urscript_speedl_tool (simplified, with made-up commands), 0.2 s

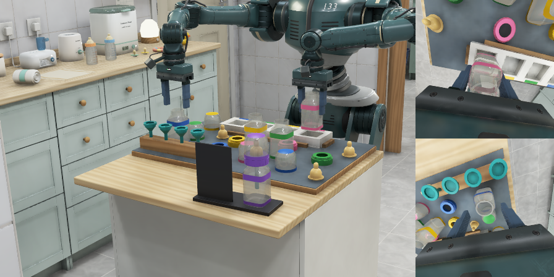R -114 449 1826, 0 100 -1, -77 1 64, 70. L 294 479 1795, 0 100 0, -81 0 59, 55. Base. Camera 1401, -1 30 95, 100 4 0

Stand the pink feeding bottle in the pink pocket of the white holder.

right: speedl(in_tool([0.001, 0.002, 0.001, 0.00, 0.00, 0.00]), a=5)
right: rq_move(93)
left: speedl(in_tool([0.001, 0.001, 0.006, 0.00, 0.00, 0.00]), a=5)
left: rq_move(137)
set_base([0.000, 0.000, 0.00])
